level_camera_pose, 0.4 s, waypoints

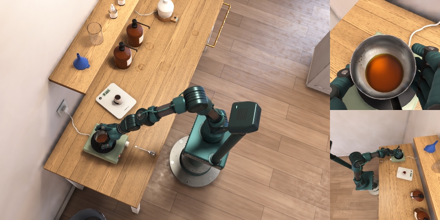R -236 1659 533, -71 70 -13, -18 0 98, 86, tips 0 -55 144, 35 48 147, 12 50 147, -12 50 147, -35 51 147. Camera 1797, 7 92 40, 100 -7 0
R441915383429570487482500598086t500500500i500500500m500500500r500500500l500500500

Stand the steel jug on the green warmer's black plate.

R441914383429570487482500598095t500495500i500509500m500507500r500506499l500506500
